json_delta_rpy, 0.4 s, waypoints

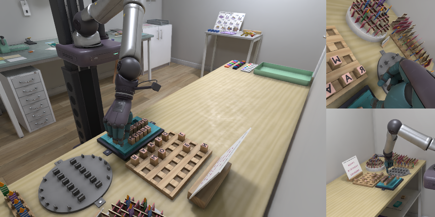R 598 -229 76, -1 0 -100, 46 -89 -1, 15, tips 15 26 124, 15 67 125, 7 44 75, -10 40 66, -22 39 59. Camera 1024 -537 503, -55 66 -51, 76 65 2

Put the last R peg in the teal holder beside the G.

{"arm": {"position": {"x": 36.6, "y": -6.5, "z": 0.4}, "rotation": {"roll": 0.2, "pitch": -0.8, "yaw": 39.0}, "thumb": {"thumb_x": 0.1, "thumb_y": 0.6, "thumb_z": 0.0}, "index": {"index_x": -0.1, "index_y": -0.2, "index_z": 0.0}, "middle": {"middle_x": 0.0, "middle_y": 0.1, "middle_z": 0.1}, "ring": {"ring_x": 0.0, "ring_y": 0.0, "ring_z": 0.1}, "little": {"little_x": 0.1, "little_y": 0.1, "little_z": -0.2}}}
